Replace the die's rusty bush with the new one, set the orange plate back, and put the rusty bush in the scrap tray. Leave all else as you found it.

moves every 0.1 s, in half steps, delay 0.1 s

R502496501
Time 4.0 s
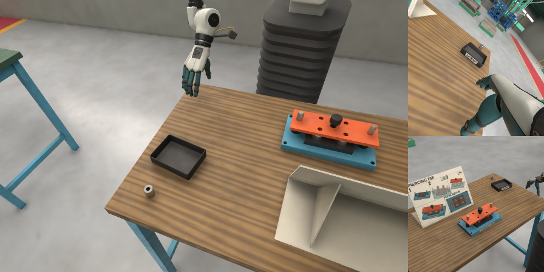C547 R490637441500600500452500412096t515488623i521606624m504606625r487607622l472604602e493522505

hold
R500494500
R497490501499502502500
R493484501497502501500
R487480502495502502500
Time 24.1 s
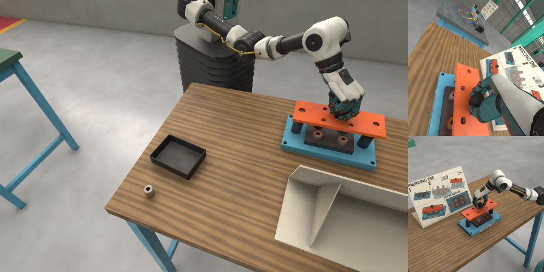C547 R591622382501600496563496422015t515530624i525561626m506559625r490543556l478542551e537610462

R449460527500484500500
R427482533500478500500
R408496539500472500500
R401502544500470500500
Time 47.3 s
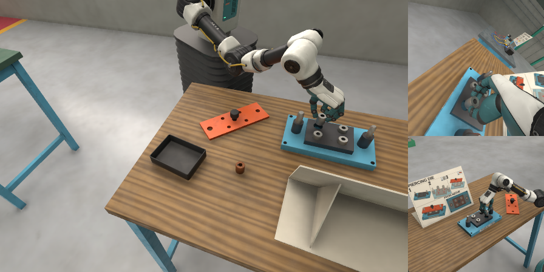C547 R586637391503600499593497464021t514528624i523564625m506564625r490543556l478542551e528625461

hold
hold
hold
R499496502
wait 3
R502502505
R501510507
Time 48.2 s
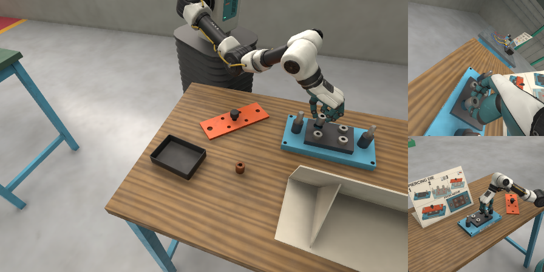C547 R585637391503600499593497464021t514528624i523564625m506564625r490543556l478542551e527625461

R501516507
R500516504
R500516504
R500518504
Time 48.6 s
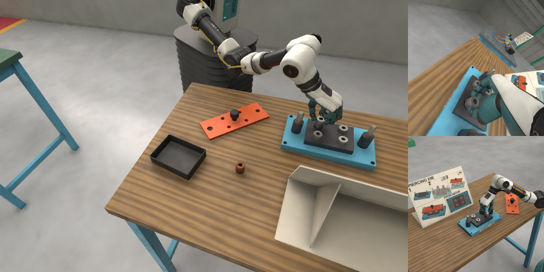C547 R586642391503600499593497464021t514528624i523564625m506564625r490543556l478542551e527627462

R500518504
R498514504
R499506502
R499500502
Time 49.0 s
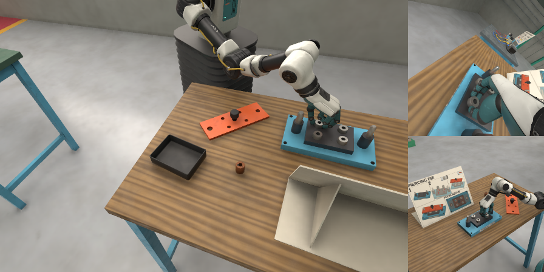C547 R586645391503600499593496464021t514528624i523564625m505564625r490543556l478542551e526629462

hold
R500496504
hold
hold
hold
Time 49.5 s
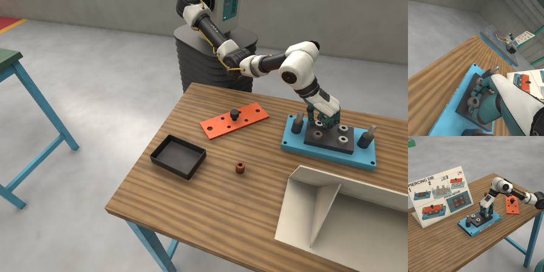C547 R586645392503600499593497464021t514528624i523564625m505564625r490543556l478542551e526629463

Rt501506499i500497499m500496499
Rt501500500i500499500m500499500
R499494502t500498500i500502500m500502500
R499492502t500496500i500504500m500504500
R498482504t500492500i500510500m500510500r500499502l500499501
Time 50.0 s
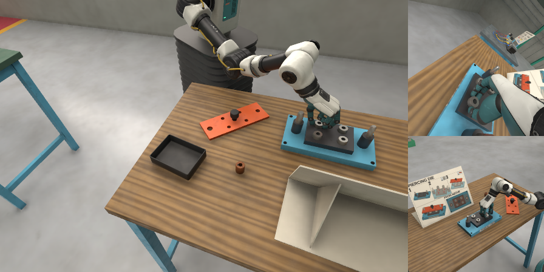C547 R586645391503600499593497464025t515526624i524566625m506566625r490543556l478542551e526629462

R500468504i500509500r500497503l500500503
R497444505r500498506l500499504
R489426508m501501500r500499504l501497504
R466424513498496499500l501498504
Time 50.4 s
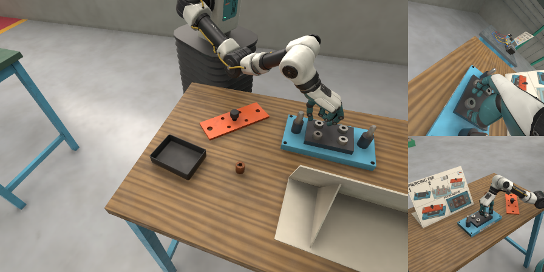C547 R585637392503600499593496464041t515519624i524575625m506575626r490540561l478541555e527625461

R442432519498492499500t500497501i500503500m500503500r500500502l501499504
R418460526500490500500m500503500r500500502
R403484532500490500500i500502500r500500502
R392500535500488500500r500500502l500500501
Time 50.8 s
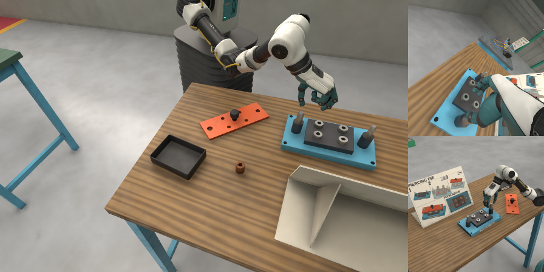C547 R572626396504600498595495469047t514516625i524578625m506577626r490540563l479539559e518630457

R392504535502488501500r500500502
R392506535502488501500
R392508535502488501500
R390508536500486500500
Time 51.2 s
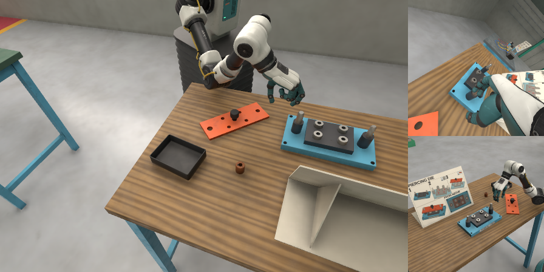C547 R549628403504600497597495477047t515516625i524578625m506578626r490540565l479539560e493639454

R395508534500486500500
R405512533502488501500
R416514530502490501500
R431526526502492501500
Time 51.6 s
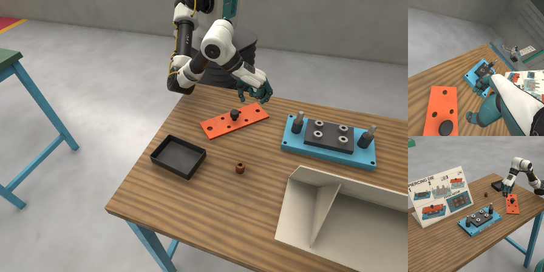C547 R528630409504600497599496486047t515516625i524578625m506578626r490540566l479539560e457635454

R450544521503494499500
R467552514
R485540506
R496522503
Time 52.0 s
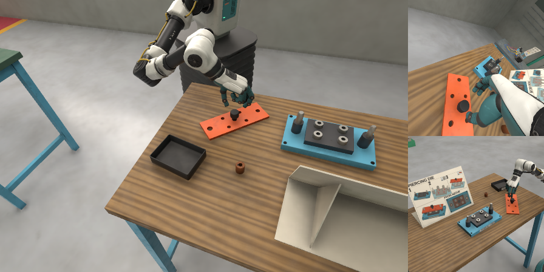C547 R518640412504600498599496489047t515516625i524578625m506578626r490540566l479539560e436626460

R501508503
hold
hold
hold
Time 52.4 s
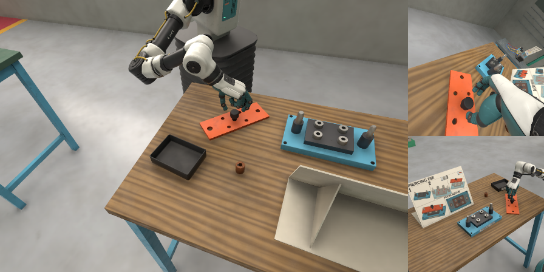C547 R518642412504600498599496489047t515516625i524578625m506578626r490540566l479539560e436626460

hold
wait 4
R502496501
hold
hold
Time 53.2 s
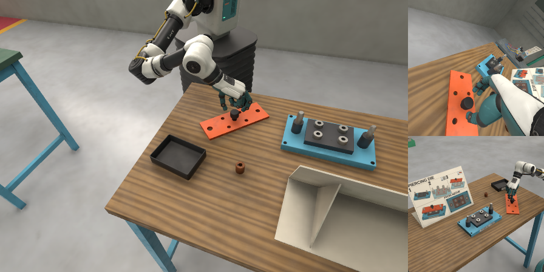C547 R518642412504600498599496489047t515516625i524578625m506578626r490540566l479539560e436627460

hold
R503508504498498499500
R503520506
R503538506
R503546504
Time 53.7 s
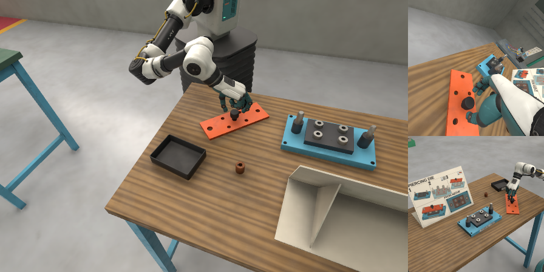C547 R519645413505600497599495490047t515516625i524578625m506578626r490540566l479539560e435628462

R501540503
R501526503499500502500
R501510503
R501502503
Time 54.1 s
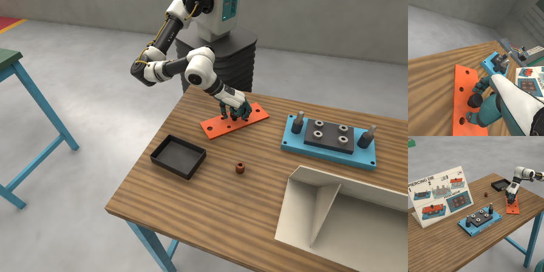C547 R519653413504600497599496490047t515516625i524578625m506578626r490540566l479539560e436632464

hold
Rt500506500i500495500m500495500
hold
Rt500506500i500495500m500494500
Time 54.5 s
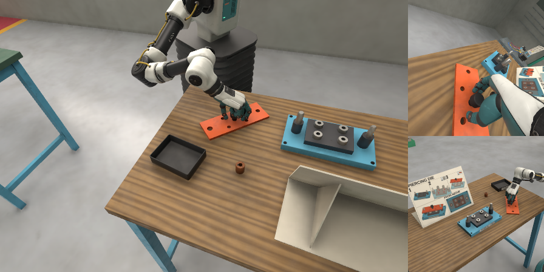C547 R519653413504600497599496490039t515520625i524574625m506574626r490540566l479539560e436632464

Rt500506500i500495500m500494500
Rt500506500i500495500m500494500
Rt500506500i500495500m500494500
Rt500506500i500495500m500494500
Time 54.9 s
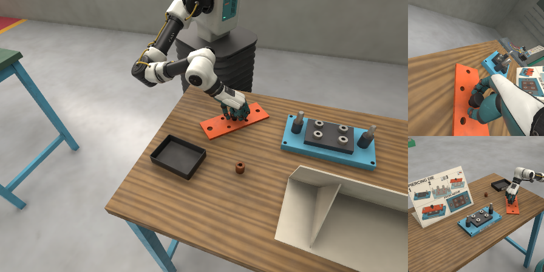C547 R519653413504600497599496490026t515527625i524568625m506567626r490540566l479539560e436632464

Rt500506500i500495500m500494500
Rt500501499i500495500m500494500
Ri500497500m500494500
Rt501509498m500498499
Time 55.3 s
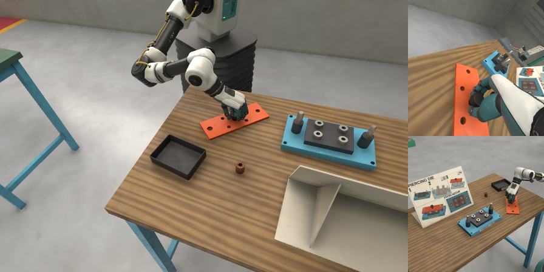C547 R519653413504600497599496490019t515528625i524564626m506560626r490540566l479539560e436632464

Rt502518496i499495498m500496497r500500498l500500498
Rt502525492i498491496m499493495r500500497l501500497
Rt502524492i498490497m499491496
Ri498490497r500500497l501501497
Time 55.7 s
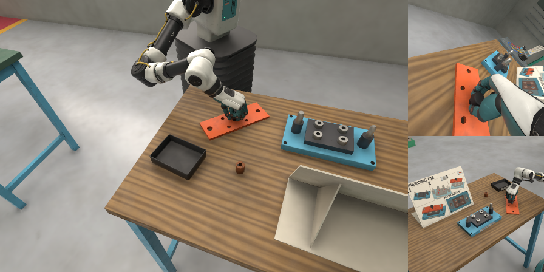C547 R518654413504600497599496490014t515532624i523563625m506559625r490540563l479539557e436632464

Rt502521493i499489497r500500497
Rl500500498
Rr500500497l500500498
hold
Rr500501497l500501498
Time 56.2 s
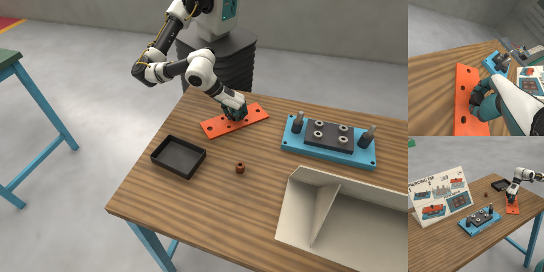C547 R518654413503600497599496490014t515532624i524563625m505559625r491540559l479540554e436632464

R504482502
R503470504
R504448502r499501499l500501499
R504422502498502499500
